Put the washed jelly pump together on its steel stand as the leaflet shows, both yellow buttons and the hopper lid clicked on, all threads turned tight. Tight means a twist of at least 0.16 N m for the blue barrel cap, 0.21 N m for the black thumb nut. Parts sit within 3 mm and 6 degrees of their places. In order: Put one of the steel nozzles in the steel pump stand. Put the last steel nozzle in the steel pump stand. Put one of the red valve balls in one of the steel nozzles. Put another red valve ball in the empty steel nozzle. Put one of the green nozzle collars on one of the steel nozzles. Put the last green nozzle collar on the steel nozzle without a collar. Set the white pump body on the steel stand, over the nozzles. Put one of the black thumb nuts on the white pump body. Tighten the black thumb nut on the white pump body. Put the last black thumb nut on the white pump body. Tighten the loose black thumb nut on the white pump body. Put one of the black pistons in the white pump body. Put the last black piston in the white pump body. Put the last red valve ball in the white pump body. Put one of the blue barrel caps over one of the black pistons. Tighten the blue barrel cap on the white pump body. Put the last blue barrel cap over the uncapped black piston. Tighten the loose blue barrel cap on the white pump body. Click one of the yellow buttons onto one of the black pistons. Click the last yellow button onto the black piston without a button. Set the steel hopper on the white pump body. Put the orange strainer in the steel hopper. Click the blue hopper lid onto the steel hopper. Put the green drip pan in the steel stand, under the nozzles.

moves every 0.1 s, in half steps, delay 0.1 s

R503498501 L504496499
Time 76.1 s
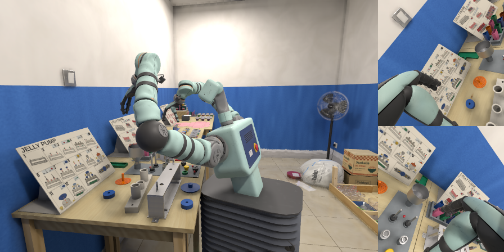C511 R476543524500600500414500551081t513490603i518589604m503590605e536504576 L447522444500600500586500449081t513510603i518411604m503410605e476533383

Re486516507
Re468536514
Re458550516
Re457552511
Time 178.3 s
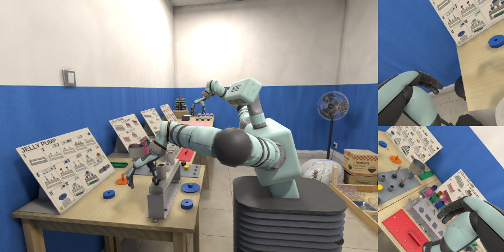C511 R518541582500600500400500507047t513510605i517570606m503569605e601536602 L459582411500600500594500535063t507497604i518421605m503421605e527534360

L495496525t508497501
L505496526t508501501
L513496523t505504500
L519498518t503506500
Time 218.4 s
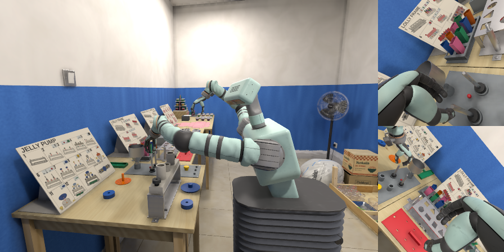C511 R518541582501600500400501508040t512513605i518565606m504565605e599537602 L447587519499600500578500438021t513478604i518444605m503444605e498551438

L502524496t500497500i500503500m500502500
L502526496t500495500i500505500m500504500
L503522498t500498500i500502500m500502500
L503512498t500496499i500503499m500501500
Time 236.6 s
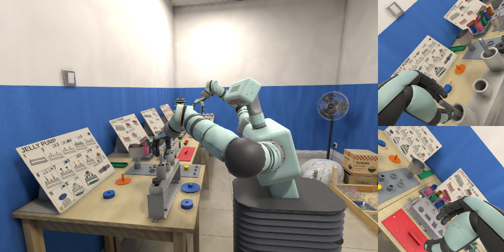C511 R518541582501600500400501508040t512513605i518565606m504565605e599537602 L474561432491599511586513451020t512477604i517444606m503445605e534539353

L516432451495492496500
L526430416494484494500
L533434393493480493500
L535440382492480491500
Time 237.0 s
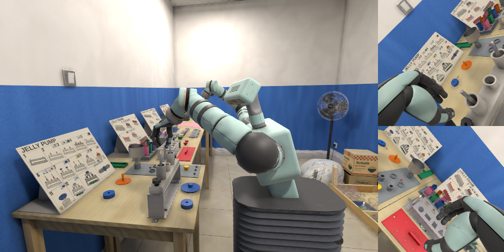C511 R518541582501600500400501508040t512513605i518565606m504565605e599537602 L479547417494600507591508460020t512477604i517444606m503445605e544535349

L533450383492480491500
L530462389493480493500
L525480414494484494500
L519498442492488495500
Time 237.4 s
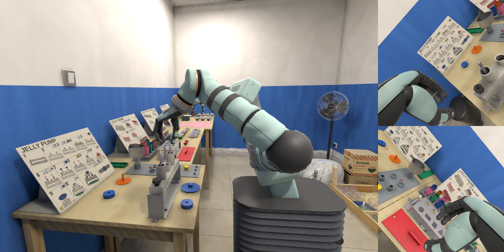C511 R518540582501600500400501508040t512513605i518565606m504565605e599537602 L486540394499600502596502472020t512477604i517444606m503445605e558534346

L509504470e509506496
hold
L502498499
hold
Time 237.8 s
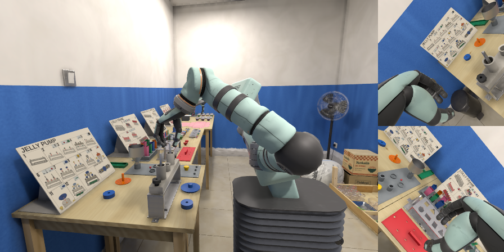C511 R518541582501600500400501508040t512513605i518565606m504565605e599537602 L487541390500600500597500475020t512477604i517444606m503445605e560535345

hold
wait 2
L503496501
hold
hold
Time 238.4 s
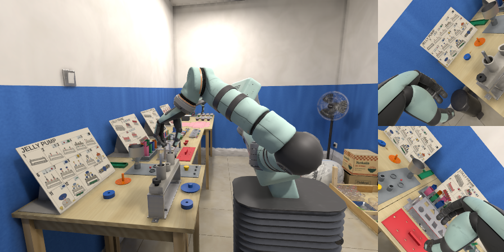C511 R518540582501600500400501508040t512513605i518565606m504565605e599537602 L487540390500600499597500475020t512477604i517444606m503445605e560535346

hold
Ri499501500m500499500
Rt500495501i499507501m500491496
Rt500486501i497516501m500478483
Rt500480499i496520498m501474467
Rt500482498i496515497m501483467
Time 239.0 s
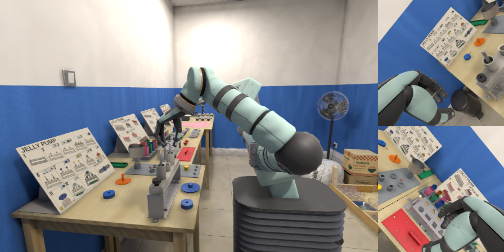C511 R518540582501600500400501508049t512501606i515581606m504543587e599537602 L487540390500600499597500475020t512477604i517444606m503445605e560535346

Rm501493478
Rm501498489
Ri500502499m500499495
Rm500500497
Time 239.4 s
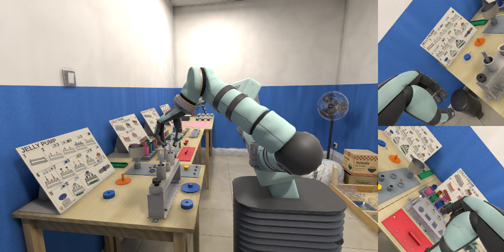C511 R518540582501600500400501508059t512490603i513588604m505536564e599537602 L487540390500600499597500475020t512477604i517444606m503445605e560535346

R493500493500502500500
R476504482501510502500m500500499
R456516469501520502500t501509501i500495500
R437536455500528500500t501515501i500489500
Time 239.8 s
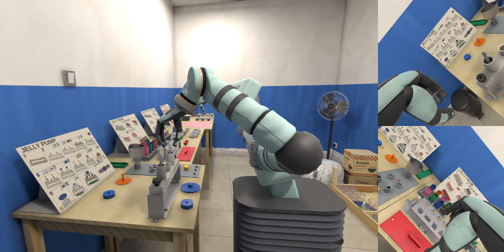C511 R513543579500600500401500516056t512492604i513583606m505537563e594535602 L487540390500600499597500475020t512477604i517444606m503445605e560535346

R423554445500532500500t500514501i500490500
R418562441500536500500t500511500
R418566441499536503500t500512500i500493499e405476479
R418568441499536503500t500512500i500490500
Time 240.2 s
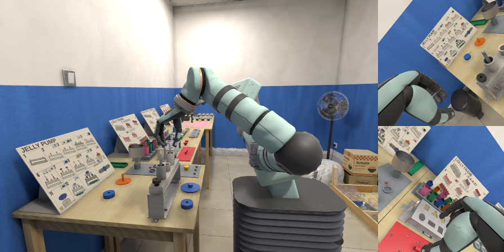C511 R495556566501600500409501541033t513509605i513572606m505537563e575530599 L487540390500600499597500475020t512477604i517444606m503445605e560535346

R418568441499536503500t500511500i500489500
R418570441501536502500t500509500i500488500
R420570443501536502500t500500499i500496499
R421570444499536503500t500511497i501487497m500500498
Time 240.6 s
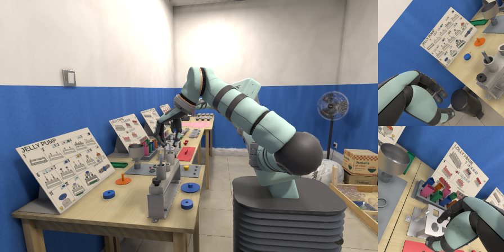C511 R476572553502600500423501564016t513519605i513559605m505536562e551528588 L487540390500600499597500475020t512477604i517444606m503445605e560535346

R423570445499534503500t500503500i500497500m500501500
R424570447501534502500t500507499i500493499m500500499
R426568448501532502500t500497501i499503501m500500501
R427570450499532503500t500504499i500495499
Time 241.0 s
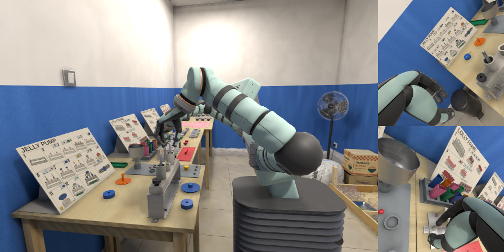C511 R461586543502600499440501580008t513525604i513553604m505537561e535530575 L487540390500600499597500475020t512477604i517444606m503445605e560535345

R431570452501530504500t500498501i500503501
R435568456502528503500
R448560465499524503500
R467550476499516503500
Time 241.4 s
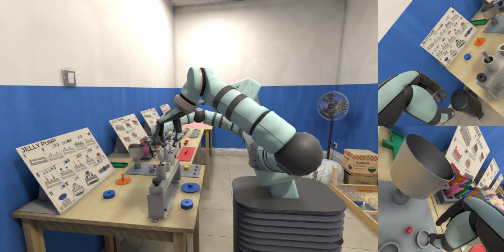C511 R445603532501600499461501592010t513523604i513555605m505537562e517544550 L487541390500600499597500475020t512477604i517444606m503445605e560535345

R485532488
R496512498499502503500
hold
R504498502
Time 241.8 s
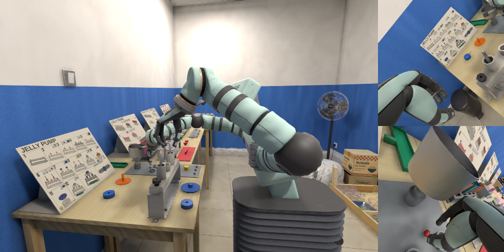C511 R442607530500600499464501593011t513523605i513556605m505537562e515548545 L487540390500600500597500475020t512477604i517444606m503445605e560535345

hold
R502506503501500502500
R502520503503500501500
R502530503t500502500i500499500
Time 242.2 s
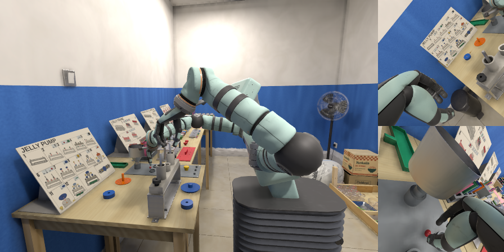C511 R442610530500600500464500593011t513523605i513556605m505537562e515549545 L487540390500600500597500475020t512477604i517444606m503445605e560535345

R502532503t500507499i500495499m500500499
R504522502t500502500i500499500m500500501
R504508502t500505499i500496499m500500499
Rt500505499i500495499m500500497
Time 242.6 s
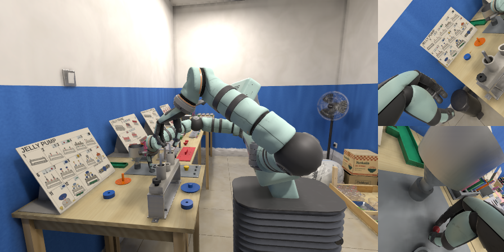C511 R442615530500600500464500593005t513527604i513553605m505537562e515552545 L487540390500600500597500475020t512477604i517444606m503445605e560535345

Rm500500497
Rt500505499i500496499m500500497
Ri501496499m500500497
hold
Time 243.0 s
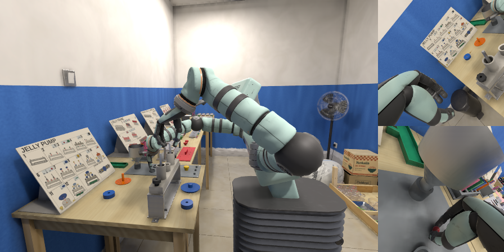C511 R442615530500600500464500593003t513528604i513550605m505537558e515552545 L487540390500600500597500475020t512477604i517444606m503445605e560535345

R504498502t501506499m500500497
R504496502i500496499
R501494502m500500498
Rt500506498i500495499m500501498
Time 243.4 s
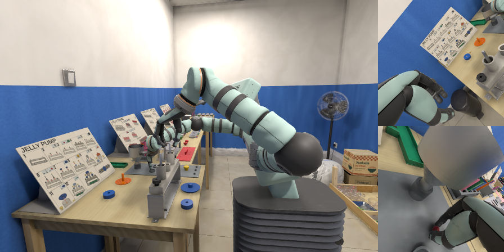C511 R442615530500600500464500593002t513529604i513551605m505537555e515552545 L487540390500600500597500475020t512477604i517444606m503445605e560535346

Rt500504499
Rt500502499i501497499m500500501
hold
R504496502t500503499m500499502
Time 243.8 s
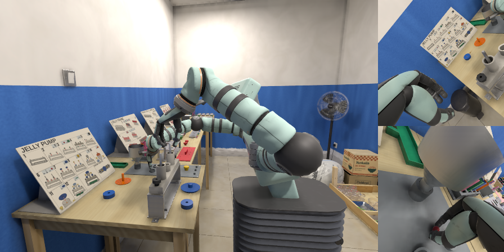C511 R442614530500600500464500593003t513528604i514551605m505537555e515552545 L487540390500600500597500475020t512477604i517444606m503445605e560535345

R504484502
R504462499500498500500
R507436493500496500500
R511412483500492500500
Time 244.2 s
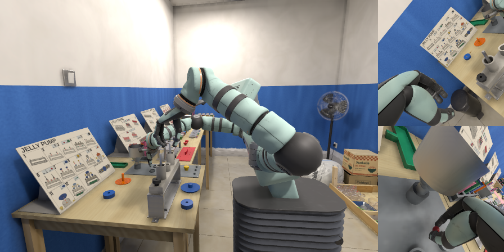C511 R443607530500600501463499593003t513528604i514551605m505537556e515548546 L487540390500600500597500475020t512477604i517444606m503445605e560535345

R519398466500482500500e513440498
R527392446500472500500
R536396427500462500500
R540406412499454498500t501504499m500500501
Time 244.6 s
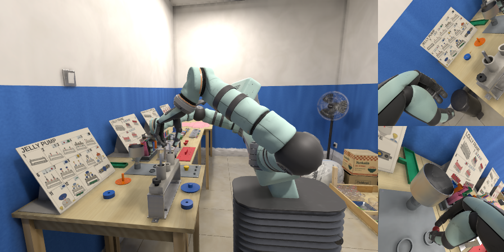C511 R448585518499600501445499583003t513528604i514551605m505537556e519533546 L487540390500600500597500475020t512477604i517444606m503445605e560535345

R544418402499448498500t501505499i500496499
R546430396499446498500i500495499m500501500
R549440389499444498500t501506499m500501499
R552448385500442500500i501494498m500501498
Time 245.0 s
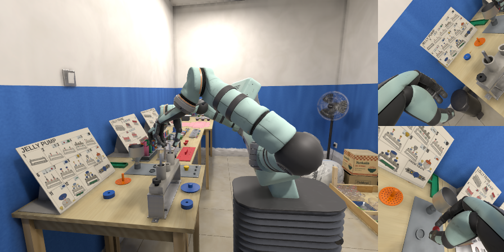C511 R457570495500600501416499555002t513529604i513551605m505537556e522525543 L487540390500600500597500475020t512477604i517444606m503445605e560535345

R553454384500440500500
R552462385497440499500i501493498
R552476385497440499500
R550494386499440498500
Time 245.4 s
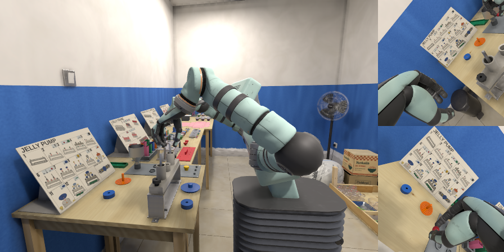C511 R468562470499600501401499513002t513529605i513550605m505538555e522524536 L487540390500600500597500475020t512477604i517444606m503445605e560535345

R544518399499448498500
R535548422497460499500
R525562450497474499500t500507498m500500499
R513558480497486499500
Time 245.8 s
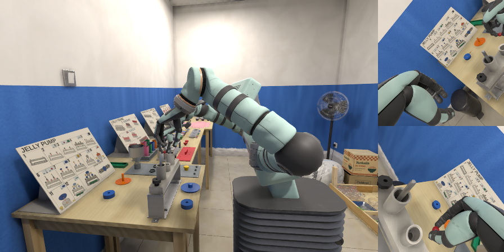C511 R476571452500600501402500483002t513529605i513550605m505538555e518531529 L487541390500600500597500475020t512477604i517444606m503445605e560535346

R505540497t500506498i501495499
Rt500504499i500497500m500499501
Ri500497499m500499502
hold
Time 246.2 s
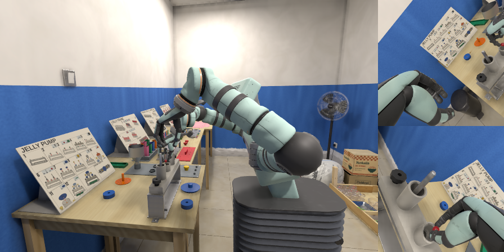C511 R476576452500600500402500480002t513529605i513551606m506537555e517534530 L487540390500600500597500475020t512477604i517444606m503445605e560535345

R503498501m500500502
hold
hold
R503498505
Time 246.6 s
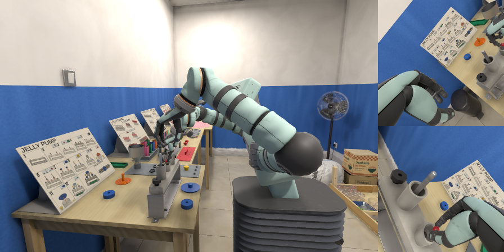C511 R476576452500600500402500480002t513529605i513551605m506537557e517534530 L487540390500600500597500475020t512477604i517444606m503445605e560535345

hold
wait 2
R504496499
R506496498
R504502499
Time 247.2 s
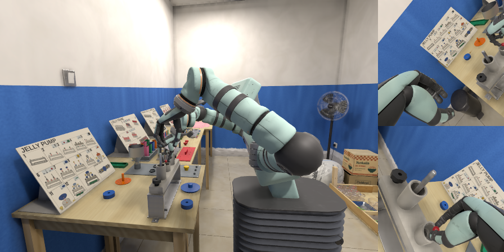C511 R476576452500600500402500480002t513529605i513551605m506537557e517534530 L487540390500600500597500475020t512477604i517444606m503445605e560535345

R503506501
R504504502
R504500502
hold
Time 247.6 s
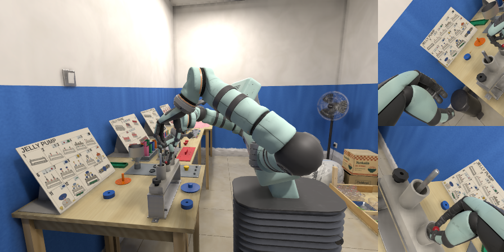C511 R477578452500600500402500480002t513529605i513551605m506537557e517535530 L487540390500600500597500475020t512477604i517444606m503445605e560535345

hold
Rt500502499i500498499
Rt499500500i500499500
Rt500499500i500501500
Rt500498500i500502500
Rt501498500i500503500
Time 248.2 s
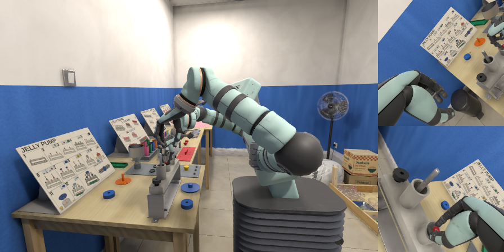C511 R477578452500600500402500480004t513528605i513552605m506537557e517535530 L487540390500600500597500475020t512477604i517444606m503445605e560535345

Rt501497500i500503500
Rt500496500m500500502
hold
Rm500501503
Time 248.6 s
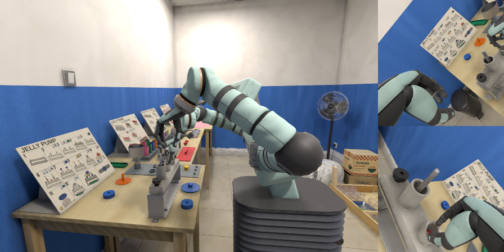C511 R477578452500600500402500480009t513524605i513555605m506537558e517535530 L487540390500600500597500475020t512477604i517444606m503445605e560535345

Rm500500502
hold
Rm500500502
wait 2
R503482501m500500501
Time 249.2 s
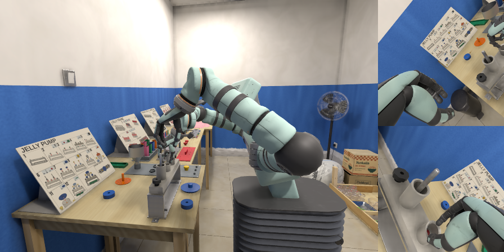C511 R477578452500600500402500480010t513523605i513555605m506537561e517535530 L487540390500600500597500475020t512477604i517444606m503445605e560535345

R503470501
R502478503
R502490503
hold
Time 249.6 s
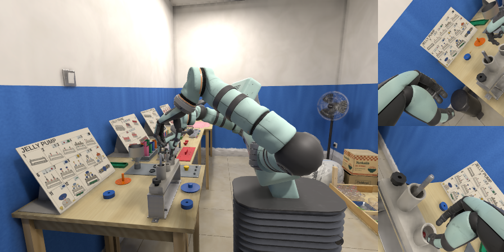C511 R477574452500600500402500480010t513523605i513555605m506537562e518533530 L487540390500600500597500475020t512477604i517444606m503445605e560535345

hold
Ri500501500
Rt500496501i500505501m499500504
Rt499486502i500516502m499501517
Rt500475501i503526501m498524537
Rt500472498i503525498m498546537
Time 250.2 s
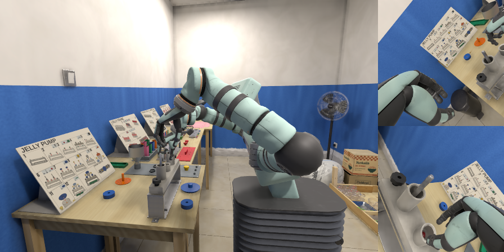C511 R477574452500600500402500480018t513518606i513562607m505536568e518533530 L487540390500600500597500475020t512477604i517444606m503445605e560535345

Rt501479496i504518496m499545523
Rt500489497m500531506
Ri502506498m500515500
hold
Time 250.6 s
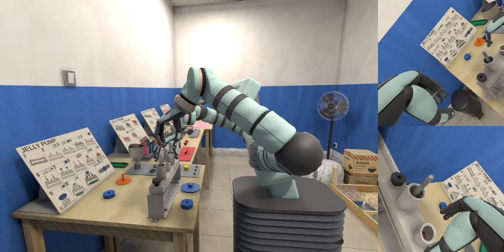C511 R477574452500600500402500480081t513491603i517585605m503585605e518533530 L487540390500600500597500475020t512477604i517444606m503445605e560535345

hold
hold
R506474498500498500500
R513452491500494500500t500507501i500499500m500497500
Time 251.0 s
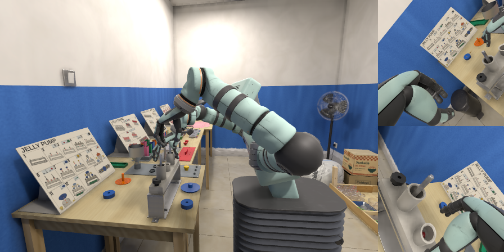C511 R477573452500600500402500480081t512490603i518586605m503590605e518532529 L487540390500600500597500475020t512477604i517444606m503445605e560535345

R535442470501486502500t500510501i500494500m500491500
R560444449500474500500i500491500m500488500
R576460434500466500500t500506500m500490500
R582482428500464500500t500505500i500499499
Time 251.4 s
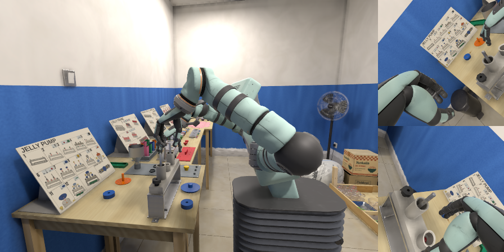C511 R486562443500600500406500466067t513499604i518577606m503580605e520527524 L487540390500600500597500475020t512477604i517444606m503445605e560535345

R566526440500470500500m500499500
R544566462498480501500t500509501i500497500m500498500
R522590483497490499500t500501500i500499500m500499500
R508598497t500499500
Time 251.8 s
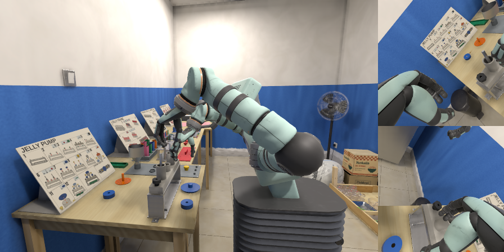C511 R498571432499600500414499449057t513506605i518575605m503576605e518533519 L487540390500600500597500475020t512477604i517444606m503445605e559535346

R503598501
R504598502500500500500e483568497
R504596502
R501592502
